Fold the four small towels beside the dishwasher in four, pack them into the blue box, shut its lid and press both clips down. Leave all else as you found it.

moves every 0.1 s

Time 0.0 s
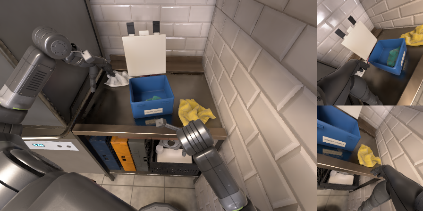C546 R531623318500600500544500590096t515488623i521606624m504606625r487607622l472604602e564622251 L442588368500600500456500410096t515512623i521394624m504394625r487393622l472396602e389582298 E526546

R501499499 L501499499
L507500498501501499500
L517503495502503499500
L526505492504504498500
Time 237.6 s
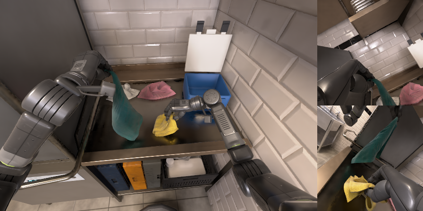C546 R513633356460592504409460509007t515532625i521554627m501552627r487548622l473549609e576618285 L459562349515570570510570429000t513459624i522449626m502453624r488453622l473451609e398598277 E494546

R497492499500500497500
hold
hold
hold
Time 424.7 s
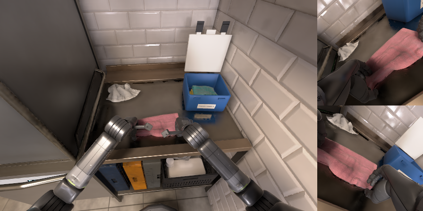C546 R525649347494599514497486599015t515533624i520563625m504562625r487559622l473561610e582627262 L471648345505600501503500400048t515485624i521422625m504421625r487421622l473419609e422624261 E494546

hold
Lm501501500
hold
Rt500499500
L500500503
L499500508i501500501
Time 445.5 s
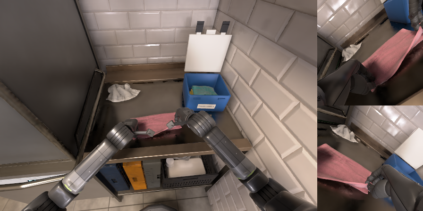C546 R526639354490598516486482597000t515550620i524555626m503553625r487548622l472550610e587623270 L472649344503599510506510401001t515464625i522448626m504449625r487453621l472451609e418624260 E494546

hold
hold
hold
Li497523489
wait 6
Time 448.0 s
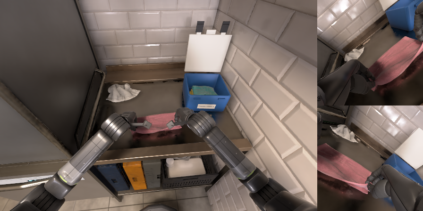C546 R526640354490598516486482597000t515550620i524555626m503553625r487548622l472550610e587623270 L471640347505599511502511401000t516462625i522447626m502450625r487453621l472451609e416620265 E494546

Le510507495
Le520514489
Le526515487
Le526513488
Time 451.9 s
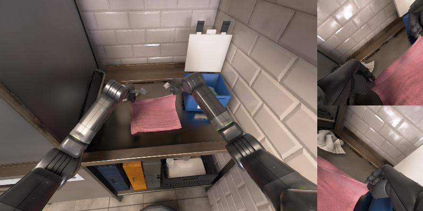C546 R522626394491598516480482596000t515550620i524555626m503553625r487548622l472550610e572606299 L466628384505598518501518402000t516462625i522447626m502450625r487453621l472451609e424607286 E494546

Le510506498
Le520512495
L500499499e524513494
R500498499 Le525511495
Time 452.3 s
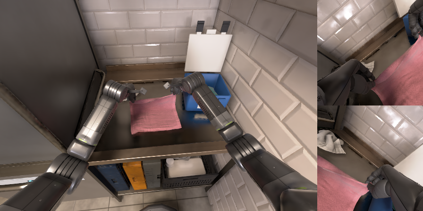C546 R522626394491598516480482596000t515550620i524555626m503553625r487548622l472550610e572606299 L466628384505598518500518402000t516462625i522447626m502450625r487453621l472451609e431611284 E494546

Le524509495
hold
L499499499
hold
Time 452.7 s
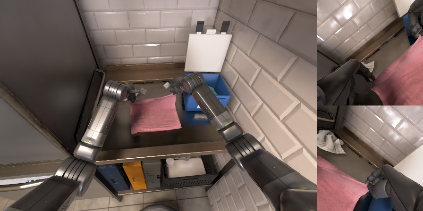C546 R522626394491598516480482596000t515550620i524555626m503553625r487548622l472550610e572606299 L466628384505598517500517402000t516462625i522447626m502450625r487453621l472451609e437613283 E494546

hold
hold
R501501495499500500500 L500500496499500500500
R502504490498500500500 L501503492498500500500
R503506486498500500500 L502505489496500500500e491500499
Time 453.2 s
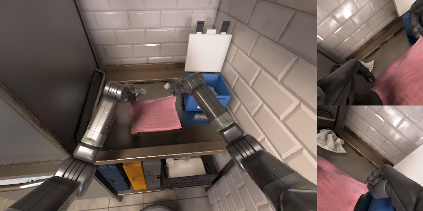C546 R523627392491599515480484597000t515550620i524555626m503553625r487548622l472550610e572607298 L466629382505599516501516401000t516462625i522447626m502450625r487453621l472451609e437614282 E494546

R503507483498500500500 L503506487496500500500e485497501
R503508482498500500500 L502506487496500500500e484496500
R503508482498500500500 L502507487495500500500e486496500
R503508482498500500500 L502506486495501500500e486496501
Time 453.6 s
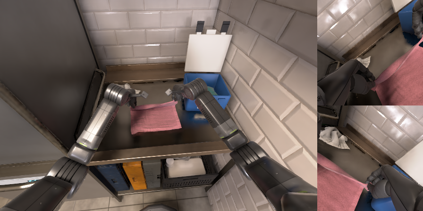C546 R524631385491599512480487597000t515550620i524555626m503553625r487548622l472550610e576611294 L467632377504599509501509400000t516462625i522447626m502450625r487453621l472451609e431613282 E494546

R502507482498500500500 L502506485495501499500e486497500
R502506481498500500500 L502505484495500499500e487497500
R502506480 L502505483495499500500e491499498
R502506480499500500500 L502504482495500500500
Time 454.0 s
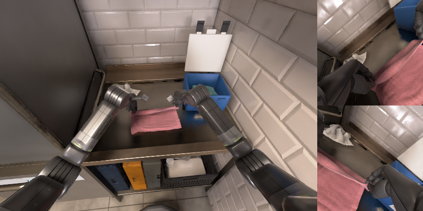C546 R525635377491599510481489597000t515550620i524555626m503553625r487548622l472550610e579614288 L468635370505600502501502400000t516462625i522447626m502450625r487453621l472451609e426612281 E494546

R502505481498501500500 L501504482494500500500
R502505481 L501505483494500500500
R501505481 L501505484495500500500
R501504485499500500500 L501504487496500500500i496524489m503511495
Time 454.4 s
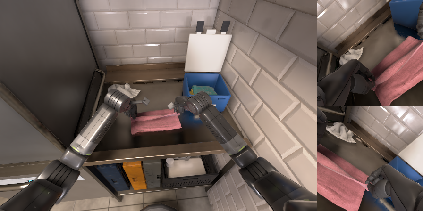C546 R526637369491599508482490598000t515550620i524555626m503553625r487548622l472550610e582617283 L469638363505600494501494400000t516462625i522447626m502450625r487453621l472451609e425613279 E494546

R501502490 L501502491497500500500
hold
L500499498t504460479
Lm498510494
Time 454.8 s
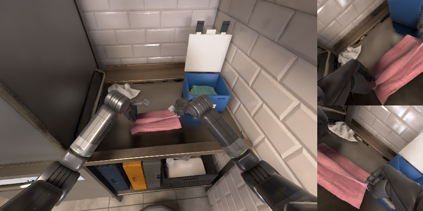C546 R526638367491599507482491598000t515550620i524555626m503553625r487548622l472550610e583618281 L469638361505599491501491400000t517463625i523448626m507451626r487453621l472451609e425614279 E494546

hold
hold
Li496524488m501511494
R499498499
hold
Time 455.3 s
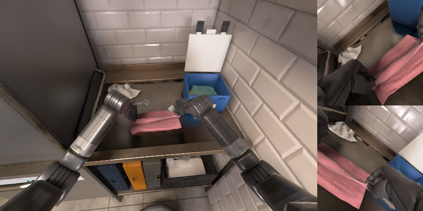C546 R526638367491599507482491598000t515550620i524555626m503553625r487548622l472550610e583618282 L469638361505599491501491400000t516462625i522447627m503451625r487453621l472451609e425614279 E494546

hold
hold
R500500496501500500500 L500500497
R501502493503500500500 L500502494
R501504491504501500500 L500504491
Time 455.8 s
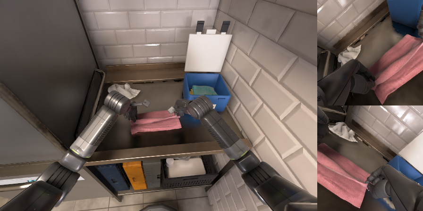C546 R526639365491599509482489598000t515550620i524555626m503553625r487548622l472550610e583619280 L469639359505599491501491400000t516462625i522447627m503451625r487453621l472451609e425614278 E494546

R501505490505501501500 L501504489499500500500
R501506491505500501500 L500505489
R501506491505500501500 L500506490
R500507491506500501500 L500507492
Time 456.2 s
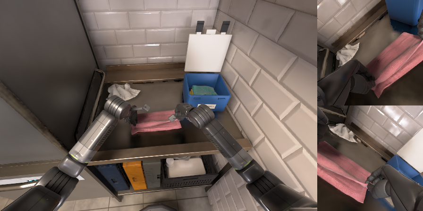C546 R527641362489598517483482597000t515550620i524555626m503553625r487548622l472550610e586621273 L470642355505599490501490400000t516462625i522447627m503451625r487453621l472451609e424617275 E494546

R500507491506500501500 L500507492
R501508492506501501500 L500508493501500500500
R501508493507501501500 L500508494502500500500
R500506495505500501500 L500507496502500500500
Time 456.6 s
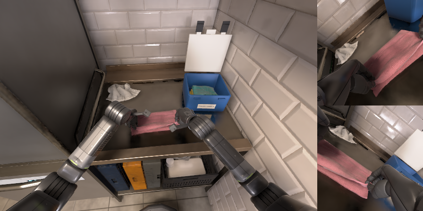C546 R527645359488596526484472595000t515550620i524555626m503553625r487548622l472550610e587624265 L470646353505600492501491400000t516462625i522447627m503451625r487453621l472451609e423619272 E494546

R500503496503500501500 L500505497502500500500
R500502498
R500500499501500500500
hold
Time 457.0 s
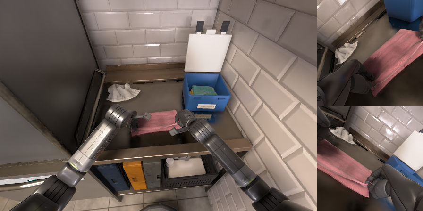C546 R527646359487595529484469594000t515550620i524555626m503553625r487548622l472550610e587625263 L470647353505600493501493400000t516462625i522447627m503451625r487453621l472451609e423620270 E494546

hold
R500498500t504520489i496483492m502491496r500501500l500501500 L500498499t504464482i497522490m502508495r500499501l500498500
R500497500t502505497i497493496m501499498r500507500l499507500 L500497499t502480492i498509496m501499498r500493501l498493501
R500497499t500487503i498504499m501507500r500509500l500513500 L500497499t500500498i499494500m501489500r500486501l499484501
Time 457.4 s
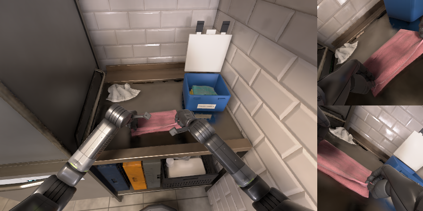C546 R527646359487595529484469594000t515550620i524556625m503554625r487551622l472554609e587625263 L470647352505600493501493400000t516462625i521445627m504448625r487449622l471447610e423619270 E494546

R500497499t500480504i499508500m501510500r500513500l500511500 L499497499t499508500i499489500m500488500r500489500l500488500
Rt500476505i498507500m500510500r500510500 Lt499510499i500488499m501489500r501492499l501490500
Rt500482503i497505500m501508500r500507500l500505500 Lt499509500i500493498m500494500r500495499l501496499
Rt500495501i498502500m500502500 Lt500503500i500499499m500498500r500496500
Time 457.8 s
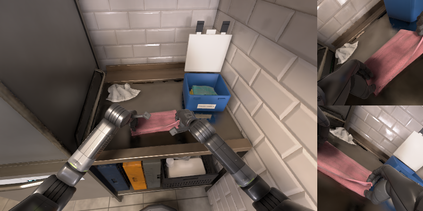C546 R527646359487595529484469594022t515527625i521564625m504565625r487563622l472564610e587625263 L470646352505600493501493400020t515470624i521435625m504436625r487438621l472435610e423619270 E494546

Rt500501500i499500500
Rt500503500i500498500m500498500
Li500501500
R500497499 L500497499
R501492498i501499500 L498491499
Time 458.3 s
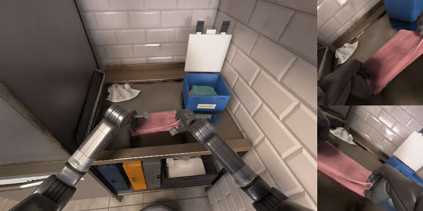C546 R527645359487595529484469594019t515530625i521563625m504563625r487564622l472566610e587625264 L470646352505600493501493400019t515470624i521436625m504436625r487436622l472435609e423619271 E494546

R502485497e507495505 L495483499
R500480498498498499500e507492512 L491475497504500501500
R496479499496496498500 L488471496508500502500
R491480501494494497500i499501500 L487470494511499502500
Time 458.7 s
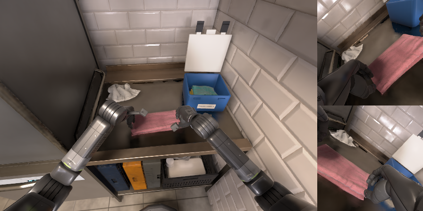C546 R527638358488596526481472594018t515530625i522562625m504563625r487564622l472566610e589622268 L467636352504600499501499400019t515470624i521436625m504436625r487436622l472435609e419618271 E494546

R486482503493493496500 L487470493513499503500
R483486505493492496500 L488474493513500503500
R482488505494490496500 L488477494512500502500
R480491504495488496500 L488480494510500501500
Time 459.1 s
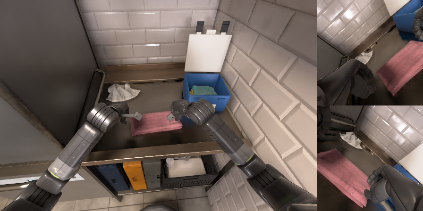C546 R520632360491599515468483593019t515530625i521563625m504563625r487564622l472566610e586618280 L461625350500598519502519402019t515470624i521436625m504436625r487436622l472435609e413618266 E494546

R478494504496487496500 L488483494509500500500
R477496504497486497500 L488485494509500500500
R477496504497486497500 L489486493509500500500
R477496504496486497500 L489486493509500500500e485498487
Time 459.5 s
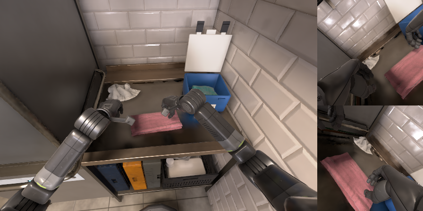C546 R511631362495600508448491585019t515530625i521563625m504563625r487564622l472566610e581613289 L456618348500595532501532405019t515470624i521436625m504436625r487436622l472435609e408618260 E494546

R477496504496486497500 L488486494509500500500
R478497504497486497500 L489486494509500501500
R477498503497486497500 L490487494509500500500
R479499502497486497500 L491488494508500500500
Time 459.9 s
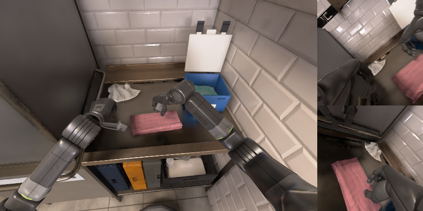C546 R501630363499600501431499572019t515530625i521563625m504563625r487564622l472566610e573608298 L451612346499589545501545411019t515470624i521436625m504436625r487436622l472435609e402617254 E494546

R479500501498485497500 L493488494506500500500
R480501500499485497500 L495488494505500500500
R481502499499486497500 L496489495504500500500
R481503499499486498500 L496490495504500500500
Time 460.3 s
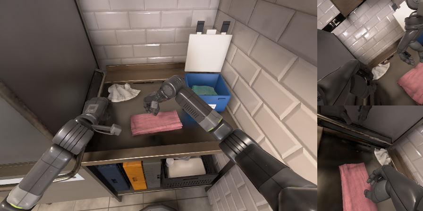C546 R492631364504600498416504555019t515530625i521563625m504563625r487564622l472566610e566603303 L449607345499586552501552414019t515470624i521436625m504436625r487436622l472435609e399617250 E494546

R480503499499485498500 L496490494504500500500
R481503499499485498500 L495490494505500500500
R481503498499486497500 L495490495505500501500
R481503499499486497500 L496489495504500501500
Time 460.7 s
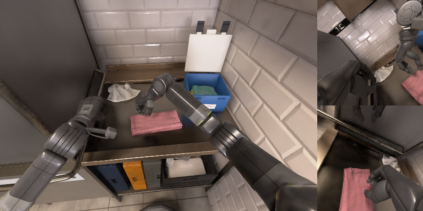C546 R483633364509600498407509535019t515530625i521563625m504563625r487564622l472566610e557599307 L446603343499582558501558418019t515470624i521436625m504436625r487436622l472435609e397616247 E494546

R482503499499486498500 L496490495504500500500
R486502499499489498500 L497492496503500500500
R491501499499493499500 L499495497502500500500
hold
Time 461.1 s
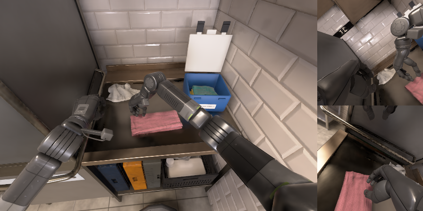C546 R477634364512599498402512518019t515530625i521563625m504563625r487564622l472566610e549595309 L445600341499579561501561421019t515470624i521436625m504436625r487436622l472435609e395615245 E494546

R501499499500499500500 L501498499
hold
hold
hold
hold
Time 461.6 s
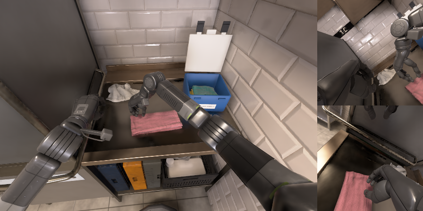C546 R476634364512599498402512517019t515530625i521563625m504563625r487564622l472566610e549594309 L444600341499579561501561421019t515470624i521436625m504436625r487436622l472435609e395615245 E494546

L502499499
R502499499
hold
L502498499
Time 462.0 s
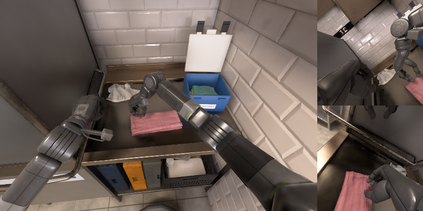C546 R477634363512599498402512517019t515530625i521563625m504563625r487564622l472566610e549595309 L445600341499579561501561421019t515470624i521436625m504436625r487436622l472435609e395615245 E494546

hold
hold
R498502498500497500500t500495500i500505500m500506500r500505500l500506500
R496505496500493500500t500490500i500511500m500511500r500510500l500510500 L501499499
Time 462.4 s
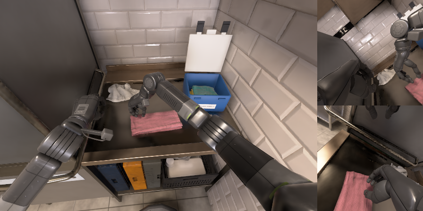C546 R476635363512599498402513514023t515528625i521566625m504566625r487566622l472569610e548595309 L445600341499579561501561421019t515470624i521436625m504436625r487436622l472435609e395616245 E494546

R493508494500490500500t500488500i500512500m500512500r500510500l500511500
R492510493500489500500r500509500l500508500
R492511492500488500500
R492511492500488501500e492495501
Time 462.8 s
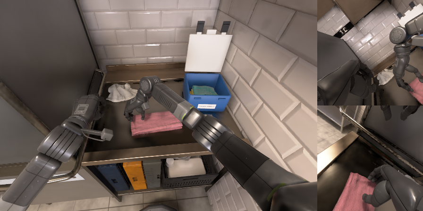C546 R472640360513599500401513497044t515518625i521576626m504576625r487577622l472579610e544594309 L445600341499579561501561421019t515470624i521436625m504436625r487436622l472435609e396616245 E494546

R493511494500490501500e494493503
R495512496501492500500e493493503
R496513496500495500500e494495502
R497513497e496496501
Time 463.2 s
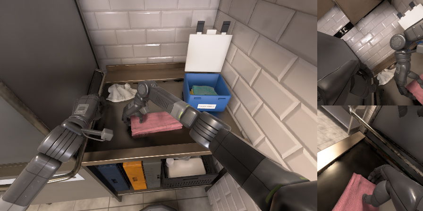C546 R469646359512599501402512487044t515517625i521576626m504576625r487577622l472579610e541591310 L445600341499579561501561421019t515470624i521436625m504436625r487436622l472435609e396615245 E494546

R498511499e497497500
R499506500e498497500
R501503499
hold
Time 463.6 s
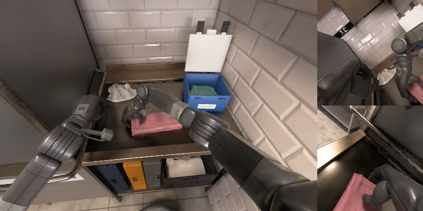C546 R469649359512599501402512487044t515517625i520576625m504576625r487577622l472579610e540590310 L445600341499579561501561421019t515470624i521436625m504436625r487436622l472435609e396616245 E494546

hold
R502500499501500499500t500505500i501497500m500498500r500497500l500499500
R503500499t500507500i501495500m500495500r500494500l500497500e502497502
R504501500500500498500e502494502
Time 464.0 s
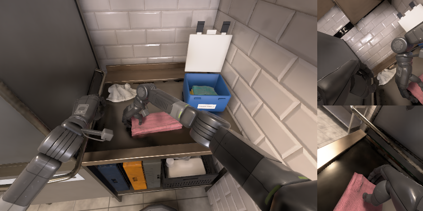C546 R469649359513599502402513487037t515521625i521573625m504573625r487573622l472577610e541590311 L445600342499579561501561421019t515470624i521436625m504436625r487436622l472435609e396616245 E494546

R505501500t500506500i500495500m500495500r500494500l500497500e501495503
R505501500500500498500t500505500i500495500m500495500r500494500l500497500e502497501
R505501500t500505500i500495500r500494500l500497500e502497502
R504501500500500498500t500505500i500495500m500495500r500494500l500496500e502495501
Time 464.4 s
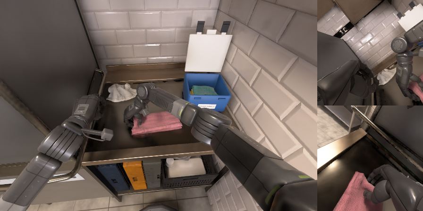C546 R470649359515599502402515487026t515527625i521568625m504567625r487566622l472573610e542588312 L445600342499579561501561421019t515470624i521436625m504436625r487436622l472435609e396616245 E494546

R505501500t500506499i500495500m500495500r500494500e502496502
R505501500501500498500i500495500r500494500l500496500
R504501499t500505500i500495500m500495500r500494500l500495500
R504501499500500498500i500495500m500495500r500494500l500495500
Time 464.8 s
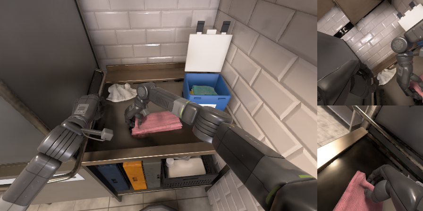C546 R472649359517598502402517487016t515531625i521562625m504562625r487559622l472568610e543587313 L445600342499579561501561421019t515470624i521436625m504436625r487436622l472435609e396616245 E494546

R505501500t500504500i500495500m500495500r500494499l500494500
R505501500500500498500t500506500i500495500m500495500r500494499l500494499
R505501500t500507500i500494500m500494500r500494500l500494499
R505502500501500499500t500508499i500493499m500494499r500495500l500494500
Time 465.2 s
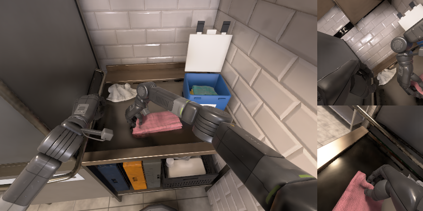C546 R473649360519598502403519487011t515532626i522558626m504558626r487552622l472561609e542586313 L445600342499579561501561421019t515470624i521436625m504436625r487436622l472435609e396616245 E494546

R505502500501500498500t500503498i499492499m500493499r500495500
Rt500503498i499492499m500493499r500495499l500495500
Ri499498499m500493499l500494500
Rm500493499l500494500
